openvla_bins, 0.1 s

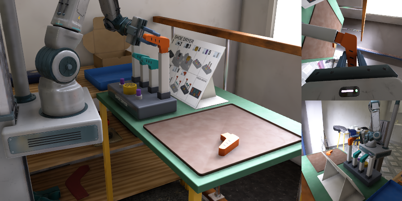R 18 -245 1276, 80 43 -42, 33 -90 -29, 30. Base. Camera 560, -2 -93 -36

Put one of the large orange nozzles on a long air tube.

129 127 129 122 127 129 43 128 128 128
